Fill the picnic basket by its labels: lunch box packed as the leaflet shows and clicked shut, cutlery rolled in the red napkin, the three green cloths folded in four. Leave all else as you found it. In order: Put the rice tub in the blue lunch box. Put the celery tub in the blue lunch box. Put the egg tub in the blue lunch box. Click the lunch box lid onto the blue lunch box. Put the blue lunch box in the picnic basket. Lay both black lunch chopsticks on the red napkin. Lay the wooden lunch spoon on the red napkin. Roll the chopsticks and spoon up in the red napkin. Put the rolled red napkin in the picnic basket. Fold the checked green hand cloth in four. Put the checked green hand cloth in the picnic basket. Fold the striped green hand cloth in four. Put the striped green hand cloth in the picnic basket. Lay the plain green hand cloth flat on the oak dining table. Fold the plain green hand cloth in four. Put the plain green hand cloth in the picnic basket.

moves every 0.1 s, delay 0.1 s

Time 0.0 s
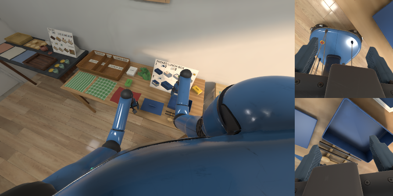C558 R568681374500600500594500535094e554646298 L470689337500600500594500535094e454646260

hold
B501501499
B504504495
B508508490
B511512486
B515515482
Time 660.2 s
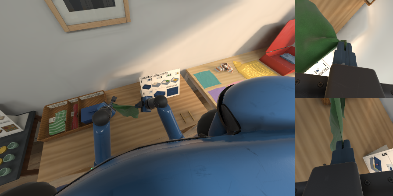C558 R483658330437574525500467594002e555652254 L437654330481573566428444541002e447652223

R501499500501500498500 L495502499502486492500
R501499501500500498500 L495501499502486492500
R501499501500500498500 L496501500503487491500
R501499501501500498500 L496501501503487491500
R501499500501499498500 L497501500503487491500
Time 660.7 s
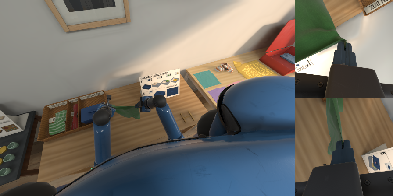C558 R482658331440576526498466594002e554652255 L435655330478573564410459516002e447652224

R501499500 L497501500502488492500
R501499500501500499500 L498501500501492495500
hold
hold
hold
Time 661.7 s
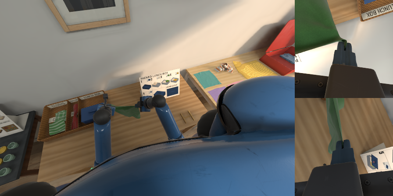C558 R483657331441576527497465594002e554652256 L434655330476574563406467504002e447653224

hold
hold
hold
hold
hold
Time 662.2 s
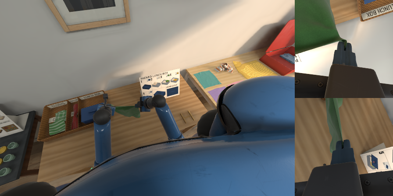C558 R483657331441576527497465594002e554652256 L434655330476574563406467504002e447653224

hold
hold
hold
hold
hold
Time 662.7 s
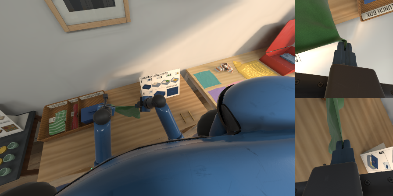C558 R483657331441576527497465594002e554652256 L434655330476574563406467504002e447653224

hold
hold
hold
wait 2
L499500499
R500500500
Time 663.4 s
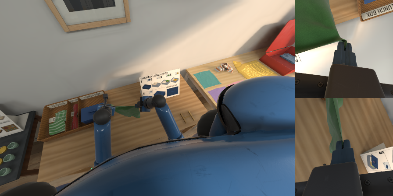C558 R483657331441576527497465594002e554652256 L434655330476574563406467504002e447653224

R499500499 L498500499 B500498500
R498499499 L496500499 B500497500
R497499499 L495500498 B500496500
R495500498 L494500498 B500494500
R494500497 L493500497 B500492500
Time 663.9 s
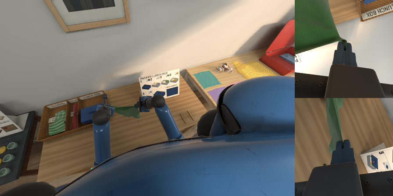C558 R481658330441576527497465594002e554652256 L433655329477574563406467504002e448652224

R493499497 L492500497 B500492500
R492499497 L491500497 B500491500
R491500497 L489500496 B500489500
R489500496 L488500496 B500488500
R489499496 L488500496 B500488500
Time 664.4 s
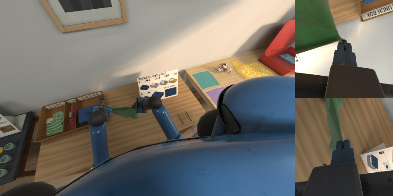C558 R477658329441576527497465594002e554652258 L428655328476574563406467504002e448652222

R489499495 L487500495 B500487500
R487500495 L486500495 B500486500
R487499495 L486499495 B500485500
R486499495 L485499495 B500485500
R486500495 L484500494 B500485500
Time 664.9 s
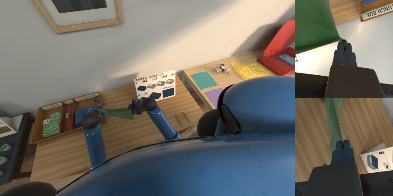C558 R470658326441576527497465594002e553652261 L421655325477574563406467504002e449652221

R485500494 L484500494 B500484500
R485499494 L484500494 B500483500
R485499494 L484500494 B500484500
R486499494 L485500495 B500484500
R485499494 L484500495 B499484500
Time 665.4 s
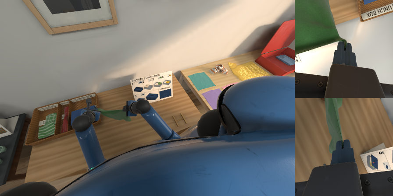C558 R461658323441576527497465594002e549653264 L413655322476574563406467504002e450652220

R485500494 L484500494 B499484500
R485500494 L485499494 B500484500
R486499494 L485499494 B500484500
R487499495 L486500495 B500485500
R487500495 L486500496 B500486500
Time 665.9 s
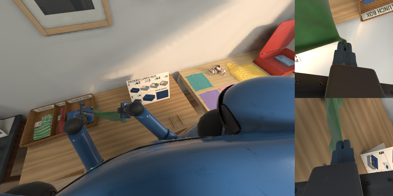C558 R453658320441576527497465594002e546652267 L404655319476574563406467504002e451652221

R487499495 L486500496 B500487500
R488499495 L487500495 B500488500
R489500495 L489500495 B500489500
R490500496 L490500496 B500489500
R491499497 L490500497 B500490500
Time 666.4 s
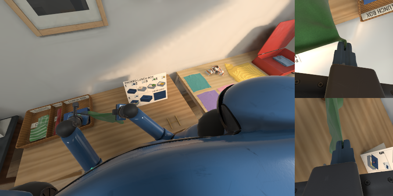C558 R445658317441576527497465594002e541652269 L397655316476574563406466504002e451652223

R493499497 L492500497 B500492500
R494500497 L493500498 B500493500
R494500497 L493500498 B500494500
R496500498 L495500498 B500495500
R497499499 L496500498 B500497500
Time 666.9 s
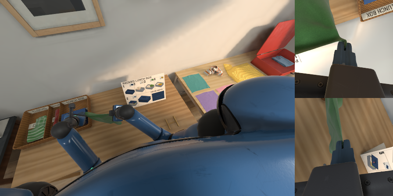C558 R441658315441576527497465594002e539652269 L393655315476574563406466504002e450652224

B500498500
hold
hold
R500500500
hold
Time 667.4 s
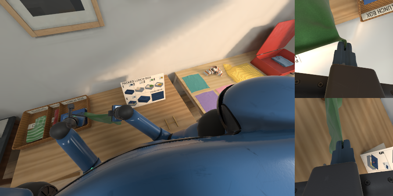C558 R441658315441576527497465594002e538652270 L392655314476574563406466504002e450652224

hold
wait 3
R499500501501501499500 L499501501500497500500
R498500502502502498500 L497501502500495500500
R498501503503502498500 L496502503501493499500
R497502504503503498500 L495502504501492499500
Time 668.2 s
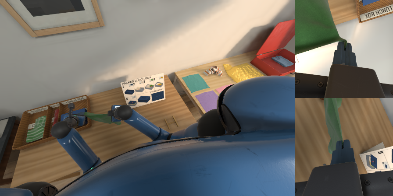C558 R440658316443577529498463593002e537652270 L392655315474574562406466500002e450652224

R497501504503504497500 L495503505500491500500
R497501505504503497500 L495503505500490500500
R496502505504503497500 L495503505501490499500
R496503505504504496500 L494503505501489499500
R496502505504504496500 L494504505500489500500
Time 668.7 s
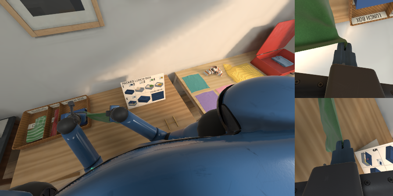C558 R438659318449578537501457590002e534651271 L389657317465574557407468483002e449653225

R496501505504504497500 L494503505500489500500
R496501505504504497500 L494503505501490499500
R496502504504504497500 L495503505501491499500
R497502504504503497500 L495502504500491500500
R497502504503503497500 L496502504500491500500
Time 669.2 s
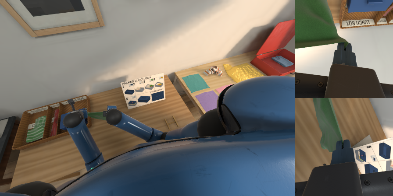C558 R436660321457577547505450587002e529650271 L386659320455574550411470465002e447653228

R497501504503503498500 L496502504501493499500
R498500503503502498500 L496502502500495499500
L498500501500497500500
L500500500
hold
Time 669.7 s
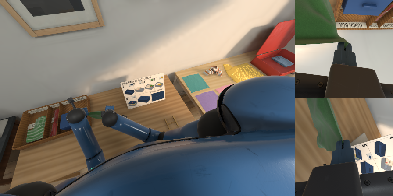C558 R434661323462576552507446584002e526649271 L384660322450574545416471455002e445652232

hold
hold
hold
hold
R501500501 L500500500
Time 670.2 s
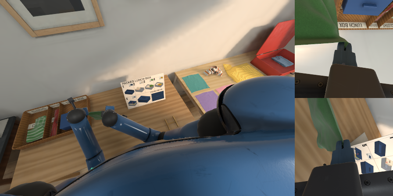C558 R434661323462576552507446584002e526649271 L384660322450574545416471455002e445652231

hold
hold
hold
L500500500
hold
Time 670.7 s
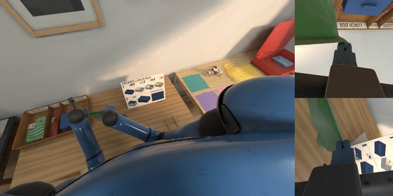C558 R434661323462576552507446584002e526649272 L384660322450574545416471455002e445652231

hold
hold
hold
hold
hold
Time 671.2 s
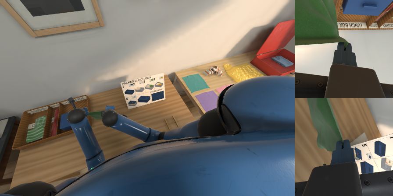C558 R435661323462577552507446584002e526650272 L384660322450574545416471455002e445652231

R499501514 L499501513500501500500
R498503528501499500500 L499503526500503501500
R498503533 L498504530500504501500
R498503534501499500500 L498504530501504501500
R498503533501498500500 L498504529501504501500
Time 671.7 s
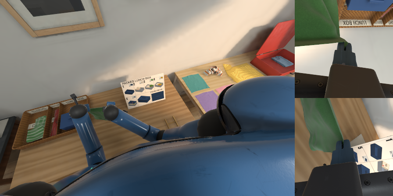C558 R434662333462576552506445584002e524649275 L384661331451574546414470458002e443652238

R499502532 L498504528501505501500
R499502531501499500500 L498503527501505500500
R499503532501499500500 L498503527501504500500
R498503533501498500500 L498503529501504501500
R498503533 L498504529500505501500
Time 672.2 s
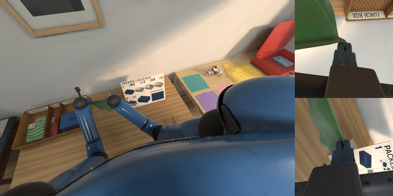C558 R433664351461576552503445583002e520646282 L383664347455573551411470465002e438650248

R499503533501499500500 L498504529500505501500
R499502532502499501500 L498504528501504501500
R499504529502498500500 L498504525501504501500
R499506526 L497506522500504501500
R499509521 L497510518500503501500
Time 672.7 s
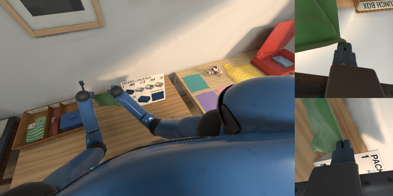C558 R431666368459575552501443582002e516643290 L382666362458572555409469472002e435646258

R500512516 L498513514
R501514510 L498515508500502500500
R501515504 L499515503
R501515499 L499515498
R502514494 L499514493500500500500
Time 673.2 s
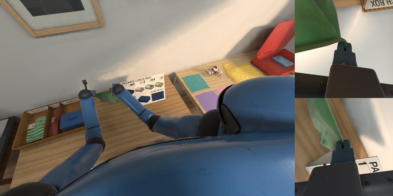C559 R431674376459575552500443582002e515641293 L381674370461572557408469476002e434644262

R502513491 L499513490500499499500
R503512489 L500512488
R503512488 L500513486500499499500
R503513486500500500500 L500513485
R503514485 L500514484500499499500
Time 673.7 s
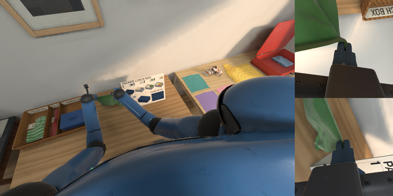C558 R431682371458574552500443582002e518644289 L382682364462573557407472475002e435647256

R504515483499500499500 L500515483500499499500
R504515482 L501516481500499499500
R504516481499500499500 L501516480500499499500
R504516481499500499500 L500516480500499498500
R504515481499500499500 L501516480500498498500
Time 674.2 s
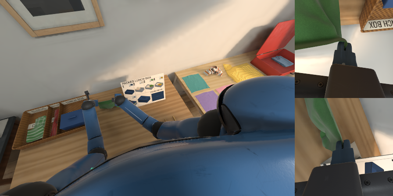C558 R433689363459576551500444583002e521646285 L383689356463574557407474474002e437649250

R503515482499500499500 L501515480501498499500
R503515482 L500515481501498499500
R504516482499500499500 L500516481501498498500
R504515482 L501515482501498498500
R504515483499500500500 L501515482501498499500
